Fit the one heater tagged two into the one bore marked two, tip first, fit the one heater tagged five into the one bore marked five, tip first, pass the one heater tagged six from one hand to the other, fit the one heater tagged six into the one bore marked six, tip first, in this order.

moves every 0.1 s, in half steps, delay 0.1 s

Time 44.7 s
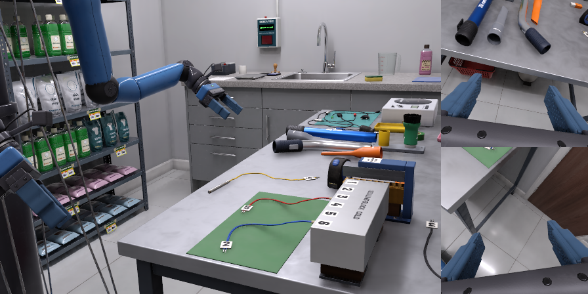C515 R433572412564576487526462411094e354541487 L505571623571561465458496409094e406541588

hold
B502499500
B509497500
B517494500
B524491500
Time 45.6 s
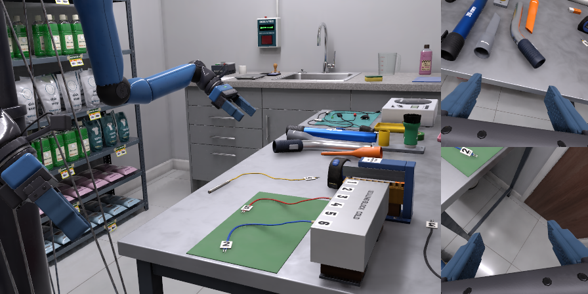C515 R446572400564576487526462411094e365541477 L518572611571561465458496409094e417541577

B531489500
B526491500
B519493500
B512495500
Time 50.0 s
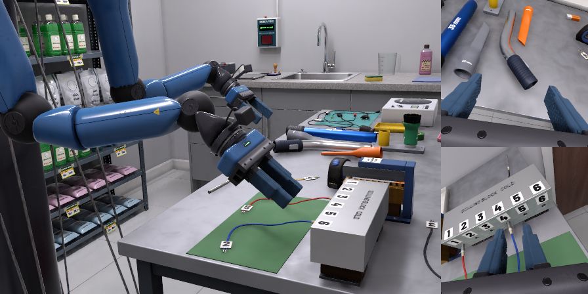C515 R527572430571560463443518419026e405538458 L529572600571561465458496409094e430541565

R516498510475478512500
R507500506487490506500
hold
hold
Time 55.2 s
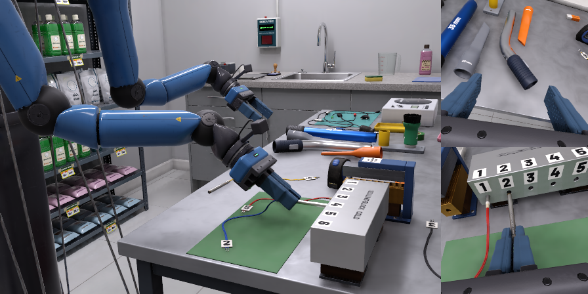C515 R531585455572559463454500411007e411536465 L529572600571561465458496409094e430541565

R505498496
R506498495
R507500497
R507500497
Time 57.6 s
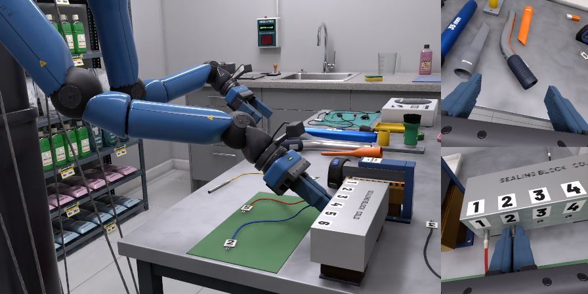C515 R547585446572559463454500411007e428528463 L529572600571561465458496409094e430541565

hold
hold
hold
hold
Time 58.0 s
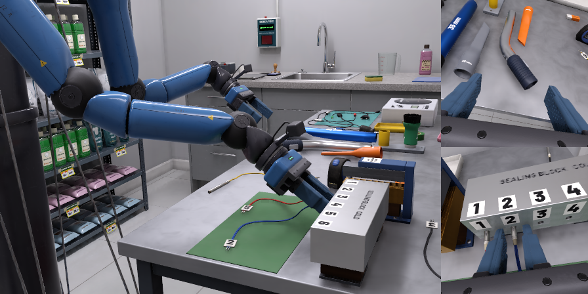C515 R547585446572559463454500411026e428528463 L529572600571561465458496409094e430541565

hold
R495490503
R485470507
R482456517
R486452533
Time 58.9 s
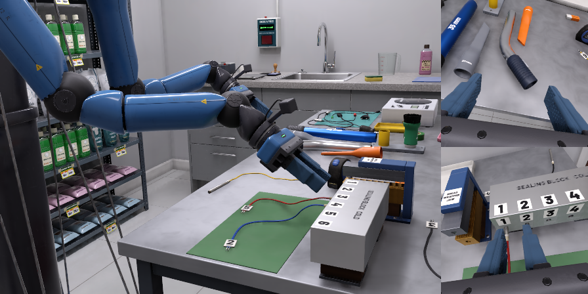C515 R545576455572558463454500411026e425530466 L529571600571561465458496409094e430541565

R521538497
R516534492
R510524493502498499500
R503510497
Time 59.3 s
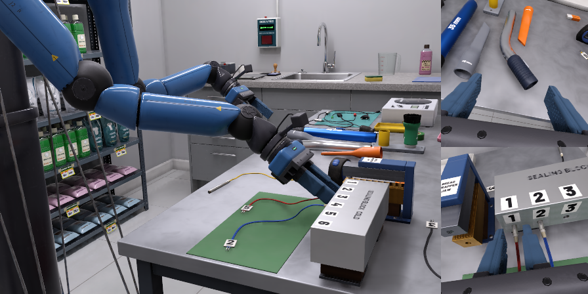C515 R551584456572558463454500411026e433525467 L529572600571561465458496409094e430541565

hold
hold
R500500500
R500500500500500500474
hold
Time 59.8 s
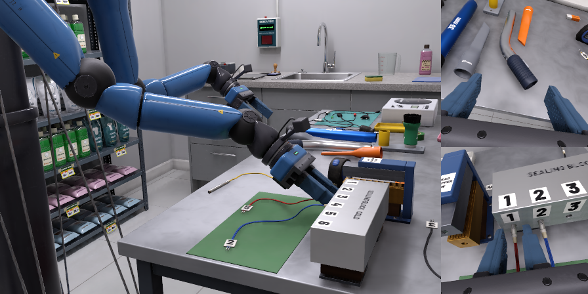C515 R551585456573558464455501411026e434524467 L529572600571561465458496409094e430541565

hold
hold
hold
hold
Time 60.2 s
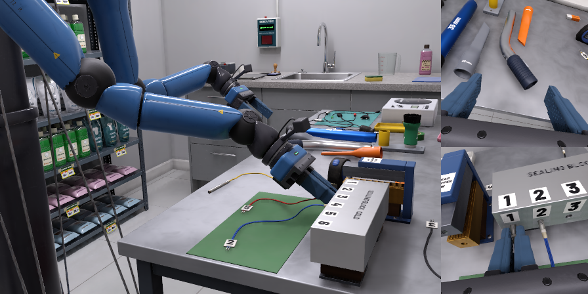C515 R551585455572558464455501411007e434524467 L529572600571561465458496409094e430541565

R500500500
hold
R495500503 L496500491502504499460
R487500506 L490500474503514501460
R479500512 L484500455504524500460
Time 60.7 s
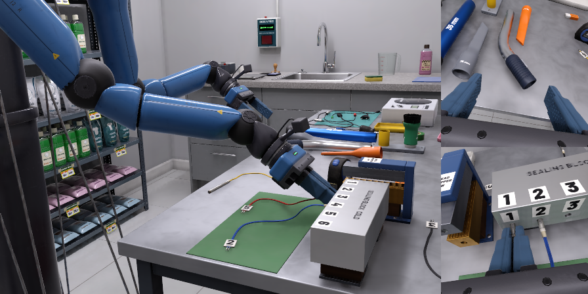C515 R550585456572558463455501411006e433525467 L528572598570561463456497410094e430541565

R470500516 L479500439508530498460
R466500518500500500500 L474502430509534500460
R465500519 L474502428509538500464
R466500518 L474502430507538501500
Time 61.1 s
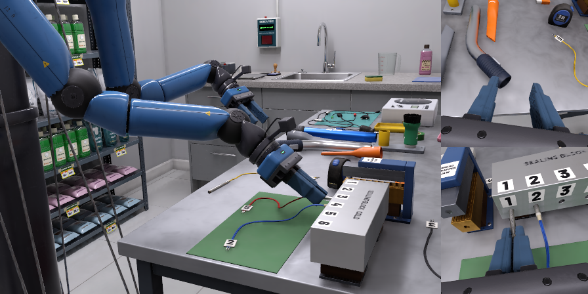C515 R544585459572558463455501411006e426529468 L523572585560564452436502423040e428541562

R470500516 L474502430507538501500
R474500514 L474502428509538500500
R476500511 L474504428509538500500
R478500510 L473502431508536498500
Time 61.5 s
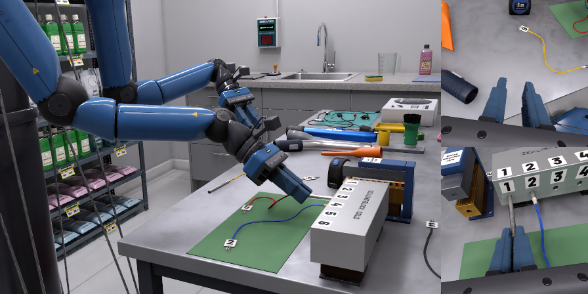C515 R537585463572558463454501411007e419533468 L518573569544568441417506445026e426541560

R479498512 L473502431506536499500
R477494506 L473502431507538501500
R474484497 L472502434509538500500
R469474477 L472504434509536500500
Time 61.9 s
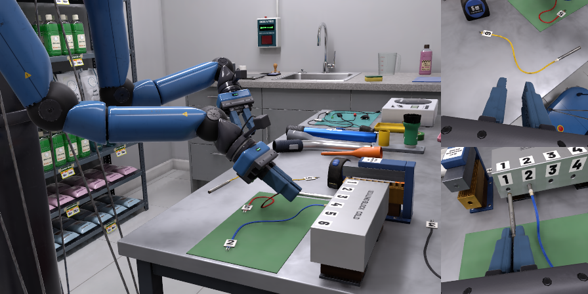C515 R532584464572559464455501411007e414535468 L512573554526572435405509471026e424541559

R466466450 L472504434507536501500
R463472429 L472506434507538501500
R461486421 L472508434509538500500
R459496420 L471512436509536500500
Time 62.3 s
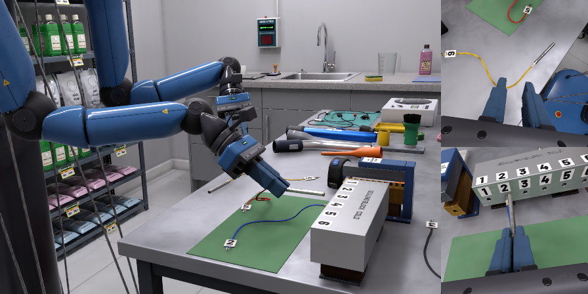C515 R524578452572559464455501411007e404538464 L506575539507576436400510500026e424541559

R459502420 L470516439506536499500
R463510429 L471518441506538499500
R470522444 L471518441509536500500
R482528456 L471518441509536500500
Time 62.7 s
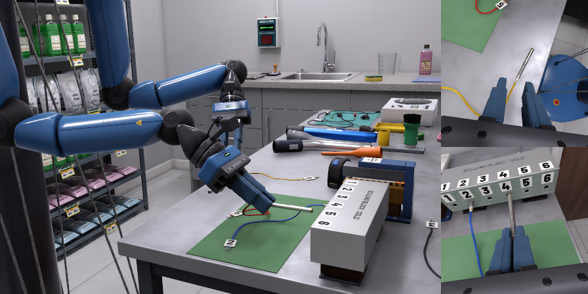C515 R516580436572559464455501411007e394540460 L499579525490580441405509529026e426541559

R492528464 L471518443507536501500
R503520472 L476516452507530501500
R516508482 L482512466504522500500
R517502490 L490506478502514499500
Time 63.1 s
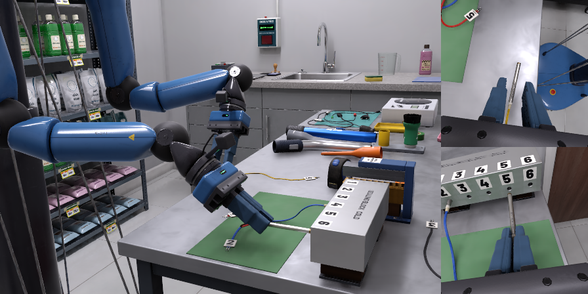C515 R515585429572559463455501411007e393541459 L493583514476584451414506551026e429541558

hold
hold
hold
L498500501
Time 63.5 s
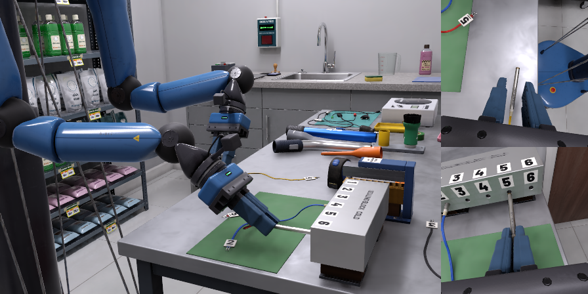C515 R517585428572559463455501411007e396540458 L493583512474584452417506555026e430541558

R500498500
R504498498
R505498497
R507498497
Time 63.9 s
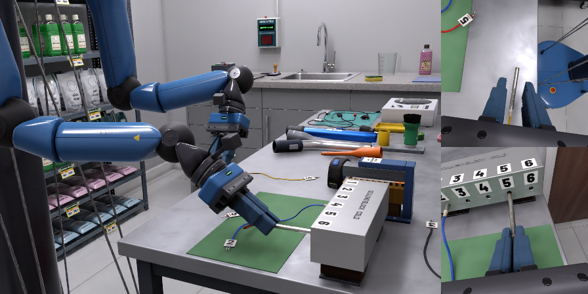C515 R517585428572559463455501411007e396540458 L493583512474584452417506555026e430541558

R507498497
R507500497
R505500496
hold
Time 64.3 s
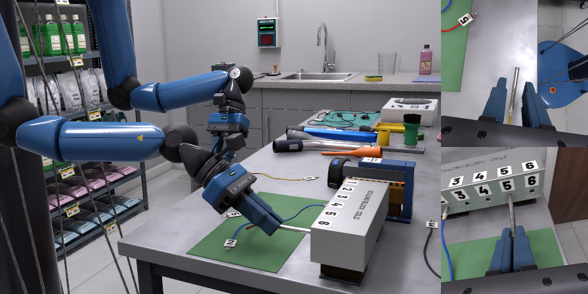C515 R519585427572558463454501411007e398540458 L493583512474584452417506555026e430541558

hold
hold
hold
hold
R509498496
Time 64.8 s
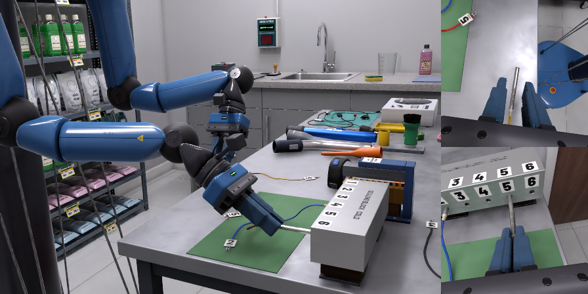C515 R519585427572558463455501411007e398540458 L493583512474584452417506555026e430541558

R522498490
R532500483
R539500480
R539500480
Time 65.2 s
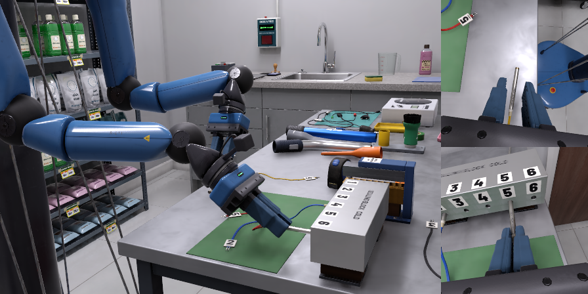C515 R523585425572558463455500411007e402539457 L493583512474584452417506555026e430541558

R535498481
R526498486
R520498491
R513498494
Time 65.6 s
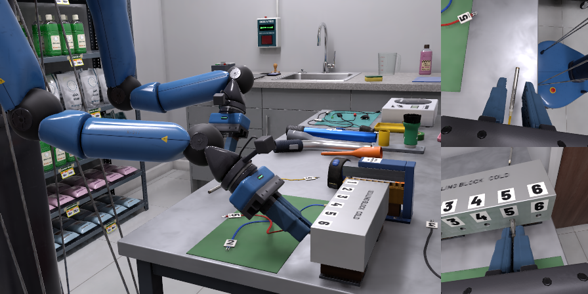C515 R531585421572559463455501411007e411536455 L493583512474584452417506555026e430541558

R507498497
hold
hold
hold
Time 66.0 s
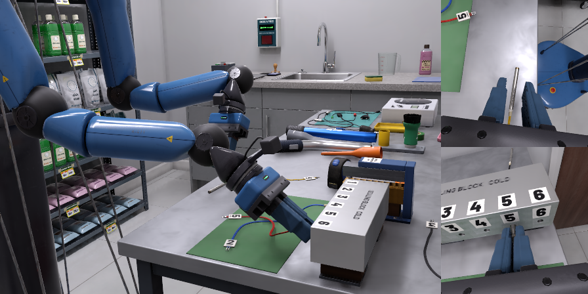C515 R533585420572559463454501411007e413535455 L492583512474584452417506555026e430541558

L489516485501500506492
L479534470501500511500
L479538470500500509500
L484534479501500506500
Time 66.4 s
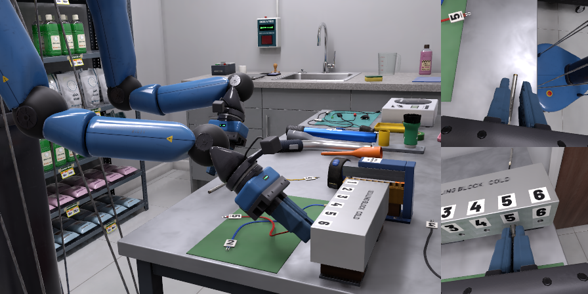C515 R533585420572559463454501411007e413535455 L490588508470583452417502555018e430541557

L491532489
L497526495
L500514500
hold
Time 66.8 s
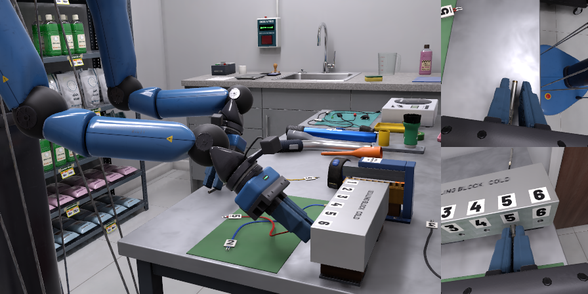C515 R533585420572559463454501411007e413535455 L488594506468582453416500555018e430541557

hold
R502498499500500500519 L500500500500500500482
hold
hold
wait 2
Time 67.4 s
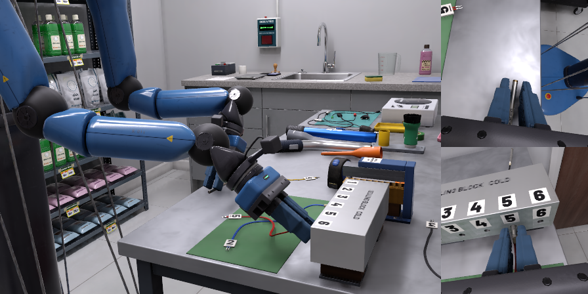C515 R533585420572559463455501411019e413535455 L488595506469582452416500555018e430541557

hold
hold
hold
R493486503 L499474498
R485470507 L502448495499498503500
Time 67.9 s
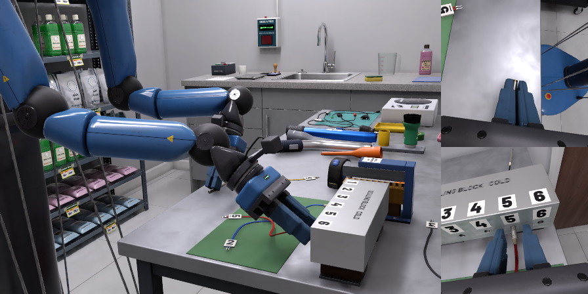C515 R533585420572559463454501411026e413535455 L488595506469582452416500555007e430541557

R481460511 L513442476498492510500
R475458514500502500500 L527446454496484520500
R468460512504508498500 L536456439497480526500
R460466514505514497500 L542468432496476528500
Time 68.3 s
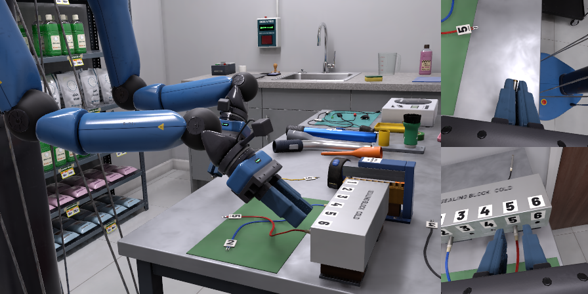C515 R529577422572559463454501411026e408537456 L491583501466579449413494549007e436541555

R448470517507518497500 L543472432496476528500
R441472521511522495500 L542472432497476528500
R440474519511524495500 L540472433498476529500
R441474521510524493500 L539472436498478529500
